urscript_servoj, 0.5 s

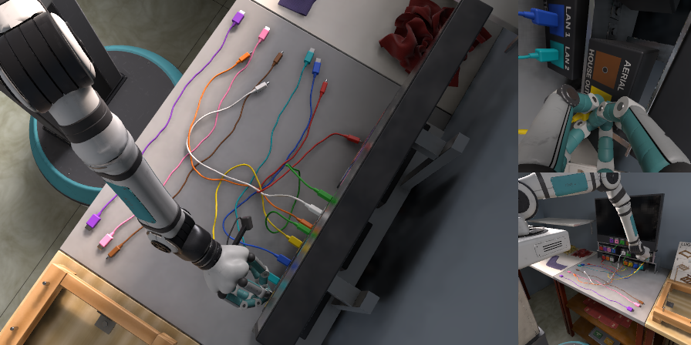R joints 24 71 86 -33 -35 58, 762 -233 145, 83 -3 -56, 38 -69 61, 2, tips 0 -15 143, -10 -4 131, 6 -3 139, -1 4 140, -16 5 143. Torso joints 875. Base. Camera 748 -245 1274, -11 19 -98, 85 53 1
servoj([0.4270, 1.2368, 1.4939, -0.5780, -0.6104, 1.0097])
rq_move(252)
set_thumb([0.000, -0.015, 0.143])
set_index([-0.010, -0.004, 0.131])
set_middle([0.006, -0.003, 0.139])
set_ring([-0.001, 0.004, 0.140])
set_little([-0.016, 0.005, 0.143])
set_torso([0.875])
set_base([0.000, 0.000, 0.0000])

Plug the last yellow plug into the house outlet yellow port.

servoj([0.4239, 1.2442, 1.4817, -0.5678, -0.6167, 1.0040])
rq_move(255)
set_thumb([0.000, -0.008, 0.139])
set_index([0.000, -0.004, 0.137])
set_middle([0.003, -0.004, 0.135])
set_ring([0.001, -0.001, 0.135])
set_little([-0.001, 0.003, 0.134])
set_base([0.000, 0.000, 0.0003])
